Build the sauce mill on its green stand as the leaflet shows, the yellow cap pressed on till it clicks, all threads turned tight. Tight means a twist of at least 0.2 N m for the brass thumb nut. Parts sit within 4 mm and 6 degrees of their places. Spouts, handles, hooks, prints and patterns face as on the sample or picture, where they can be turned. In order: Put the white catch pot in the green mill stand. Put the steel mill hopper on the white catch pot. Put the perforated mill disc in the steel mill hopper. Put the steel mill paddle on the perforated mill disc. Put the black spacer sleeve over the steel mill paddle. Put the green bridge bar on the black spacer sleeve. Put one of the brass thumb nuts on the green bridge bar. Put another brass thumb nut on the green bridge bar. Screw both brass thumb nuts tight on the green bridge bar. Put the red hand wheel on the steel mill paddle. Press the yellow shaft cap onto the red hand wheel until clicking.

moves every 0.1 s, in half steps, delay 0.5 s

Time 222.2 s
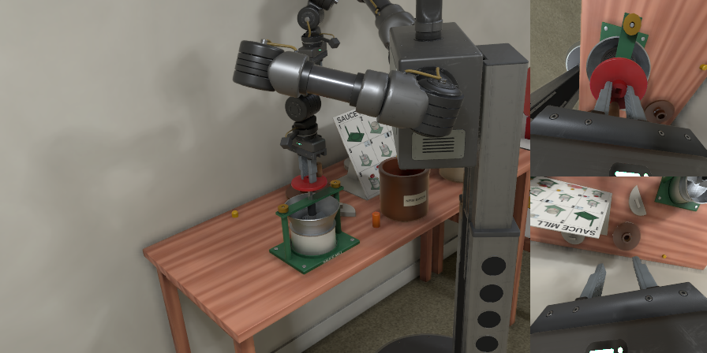C525 R526628682500600500451499413048e567549728 L512669595500600500439500580024e489572546

L501506498
L502508501
L502510501
L500510500
L500508500
L500508500
L501510498
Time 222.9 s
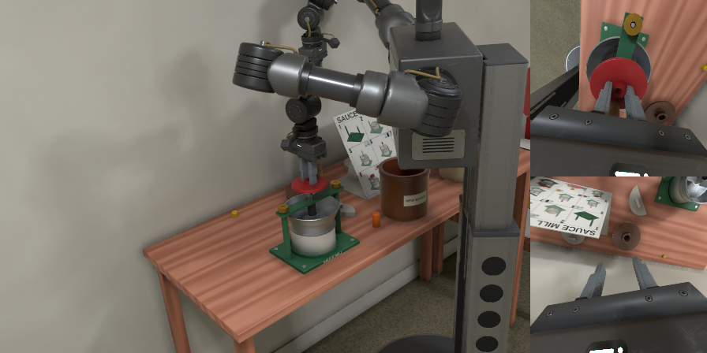C525 R526628682500600500451499413048e567549728 L512670594500600500439500580024e488574546

L501510498
L500510500
L500510500
L500510500
L500510500
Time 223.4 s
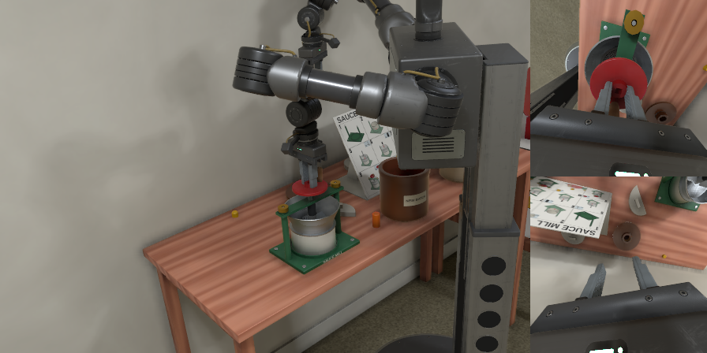C525 R526628682500600500451499413048e567549728 L513672595500600500439500580024e488576547

L500510500
L501510498
L501510498
L500510500
L500508500
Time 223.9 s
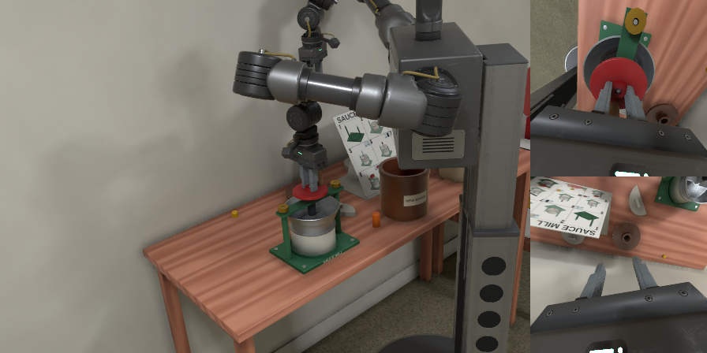C525 R526628682500600500451499413048e567549728 L513676595500600500439500580024e487578547

L501498498
hold
hold
hold
L500498500
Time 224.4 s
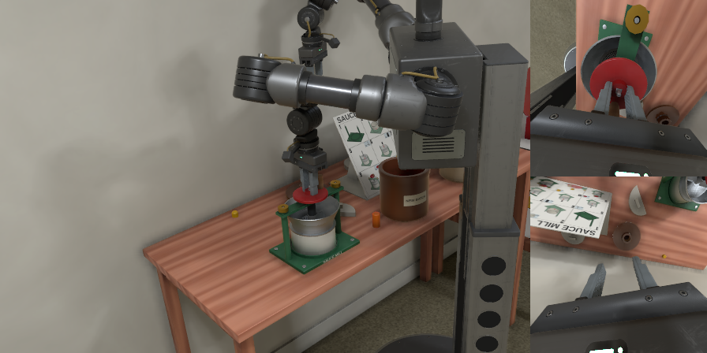C525 R526628682500600500451499413048e567549728 L513678595500600500439500580024e487581547

hold
L500500500500500500520
hold
hold
hold
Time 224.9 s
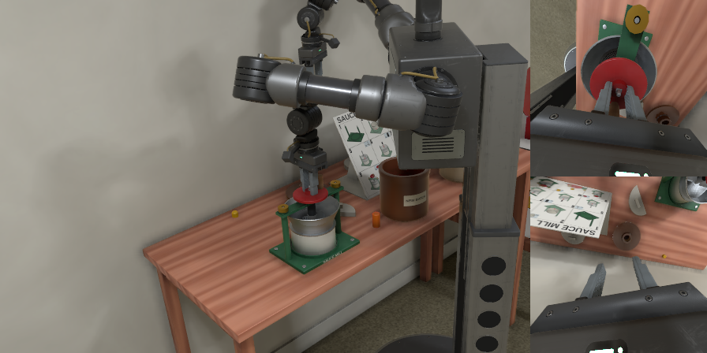C525 R526628682500600499451499413048e567549728 L513678595500600500439500580024e487581547

R500500497 L500496500
R495498494500496500500 L500488500
R487498488500490500500 L500474497
R477498480500480497500 L498454496
R470498477500472497500 L493434492
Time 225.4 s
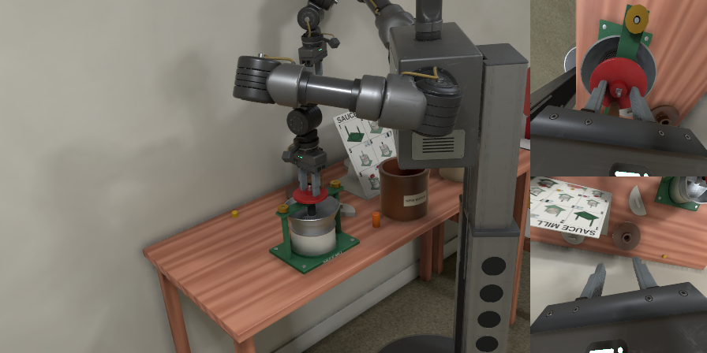C525 R526628682500600500451499413048e567549728 L513678595500600500439500580042e487581548

R465500476498466496500 L481416483
R467502477498462496500 L466418469
R467504480498460496500 L445440450
R467504480500460497500 L430470437e498476410
R466506482500460497500 L419494428e497494412
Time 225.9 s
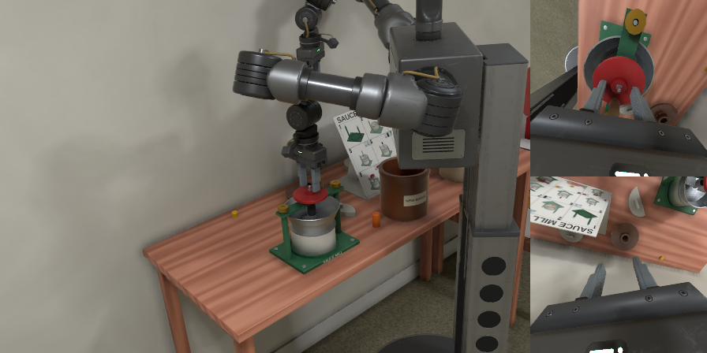C525 R524628680500600499457500410048e564548726 L513673594500600500439500580044e487577546

R466508482501460496500 L417506427e496506416
R463516482501460496500 L419512428e496514419
R459524481501460496500 L420512429e500514427
R453534479500460497500 L420514427e502514434
R448542476500460497500 L419516428e503514440
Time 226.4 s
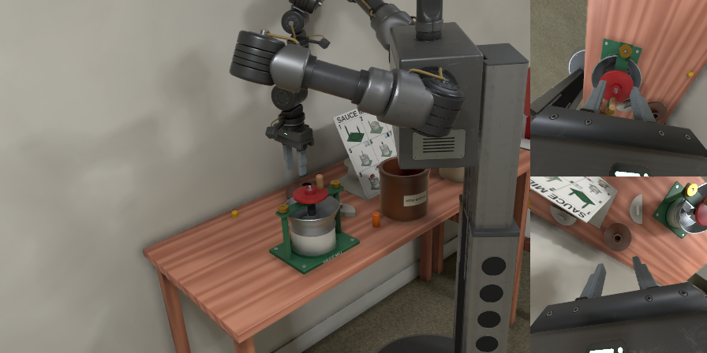C525 R517628675504600499486499401048e554546720 L504657587499600500439500580044e489564530

R442552474501460498500 L419518428500500500500e504514448
R438560473502460497500 L424520432
R436564472502460497500e432528438 L434522442
R435564470502460497500e436528436 L450526457
R436566472501460498500 L471524473
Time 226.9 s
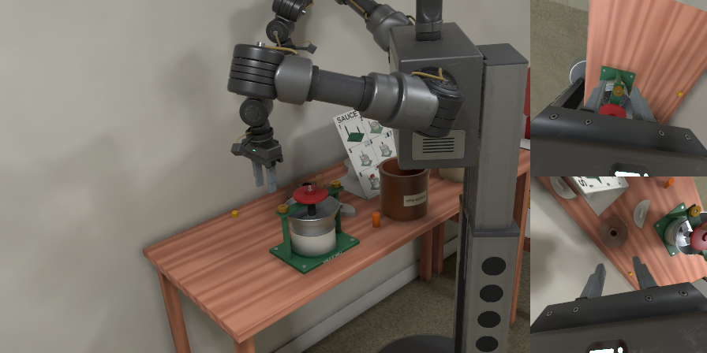C525 R506633670508600502524500403048e542546711 L481659567500600500440500580044e488567511

R439566474503460500500 L487518488
R441568475503460500500e444556448 L495510496
R443570479503460500500e449562451
R446576482501460498500e455562450
R448578486503458500500e460568457
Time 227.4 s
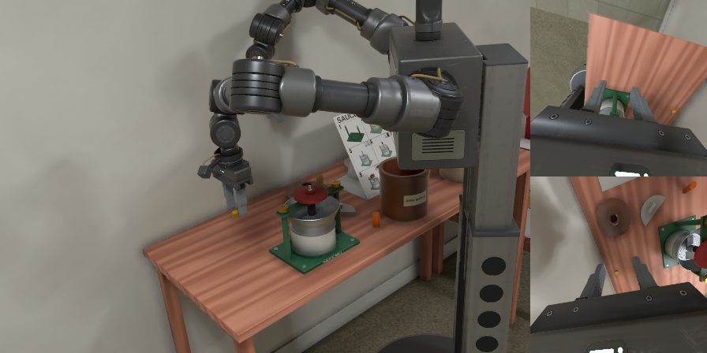C525 R490648663510599506557499418048e525553697 L464665551501600500440500580044e489572501

R453580489503458500500e465574463
R456582489503460500500e470580467
R457586490502460501500e473578462
R456586492502460501500e478580463
R456584492502460501500e483582467
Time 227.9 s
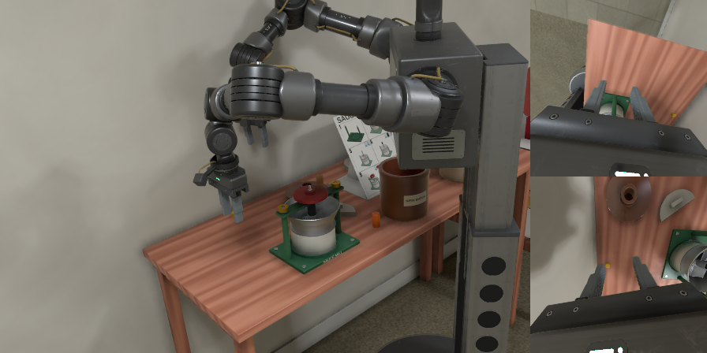C525 R475666657509599512582499442048e511566683 L462667550500600500440500580044e488574500

R456584492503460502500e485584463
R456584492503460502500e490590460
R459584494504462501500e496586452
R464580495503466500500e502578448
R468570496502472501500e504570452
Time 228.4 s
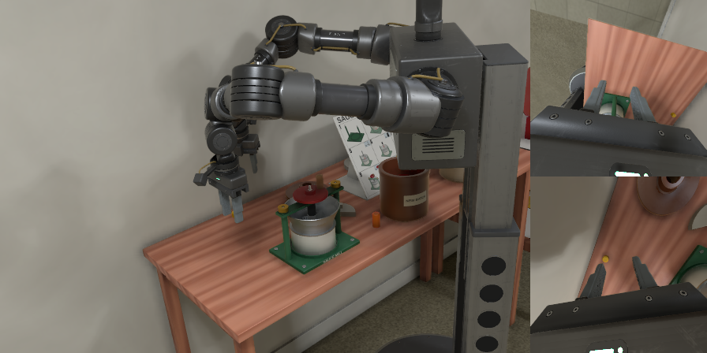C525 R463687654505599516597499475048e503586673 L462667550500600500440500580044e488574500

R481550498500482503500e503554472
R490532503e504532488
R496514505
hold
R500498500500500500500
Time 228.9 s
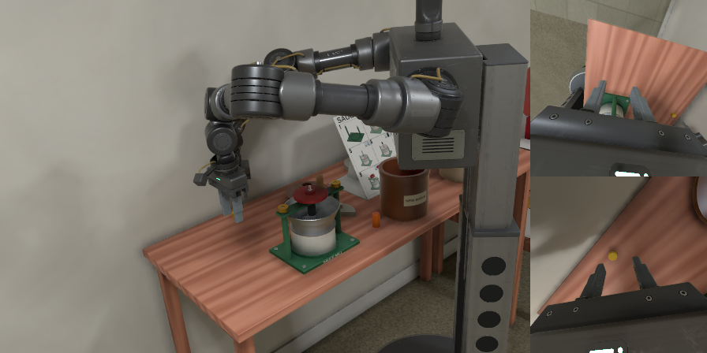C525 R453709652499598520600499509048e501608661 L462667550500600500440500580044e488574500

hold
hold
hold
hold
R500508503
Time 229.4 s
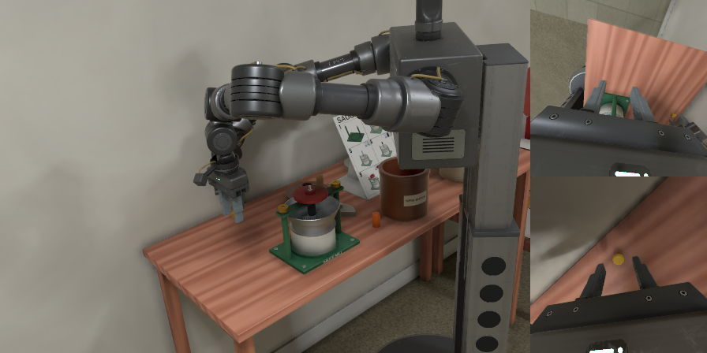C525 R450717652497598520599500517048e502616656 L462667550500600500440500580044e488573500

R499516504
R499528504
R498532506
R500528507
R501518506
R500510503
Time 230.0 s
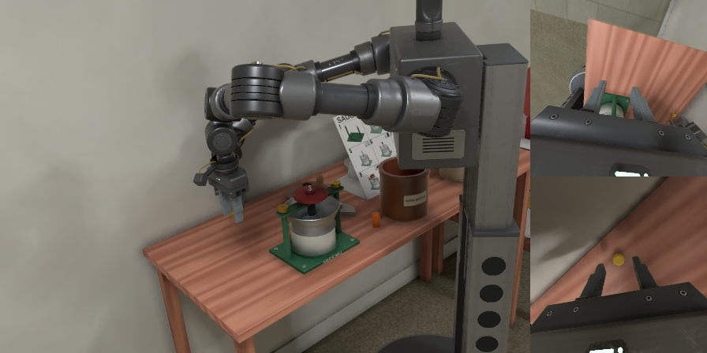C525 R450717653497598520599500517048e502616656 L462667550500600500440500580044e488573500

hold
hold
R500498500500500500460
R500498500500500500460
R500500500500500500460
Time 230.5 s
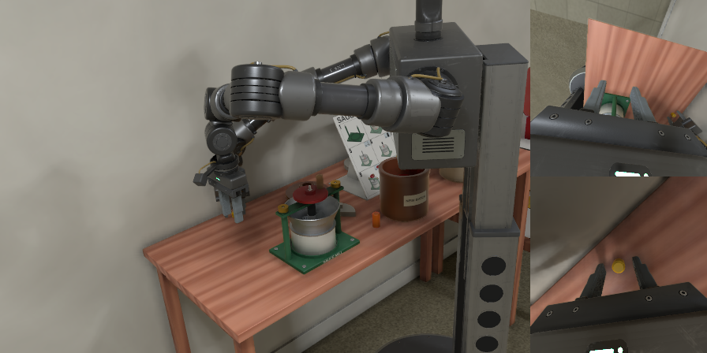C525 R450723654497598520599500517048e503622653 L462667550500600500440500580044e488573500

R500500500500500500460
hold
hold
hold
hold
hold
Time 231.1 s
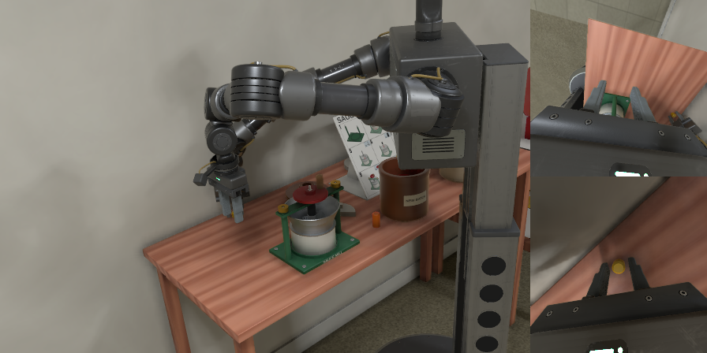C525 R450724654497598520599500517027e503623653 L462667550500600500440500580044e488573500

hold
R501490498
R504478498500502500500
R514460488500508500500
R528444476500516500500
R545432461500524500500
R557428448500528500500
R563426440498530499500
R563426440498530499500e494438508
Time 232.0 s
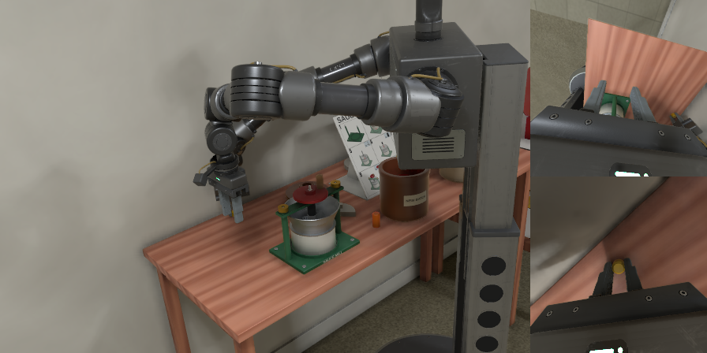C525 R450722654497598520599500517021e503621654 L462667550500600500440500580044e488573500

R565428441500532497500e496428492 Le500500500
R566428440501532498500e497422485
R566428440500532497500e501420476
R566430440500532497500e504424475
R566428440500532497500e506430472
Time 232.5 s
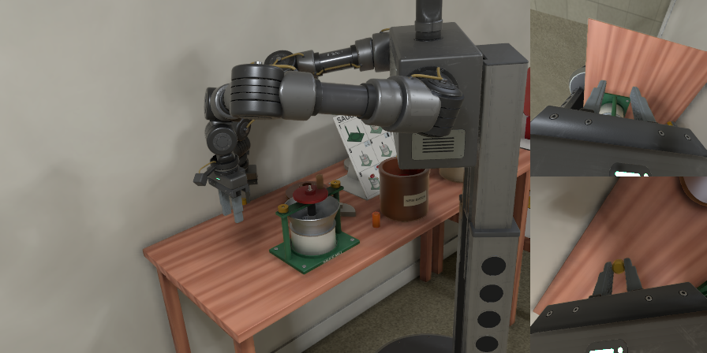C525 R461705643500598520600501497021e501607663 L462667550500600500440500580044e488573500

R566426440501532498500e509432472
R566428440501530498500e513430467
R566430440500530497500e516430469
R566428440498532499500e516440472
R566430437498534499500e520438467
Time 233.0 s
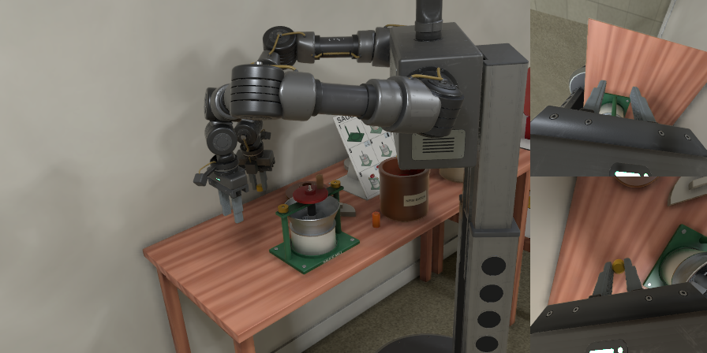C525 R475689630505598519596501473021e501588660 L462667550500600500440500580044e488574500

R570438435501534498500e518448466
R571452433500534497500e513468462
R566488437500534497500
R554526446498532499500
R538548463500522500500
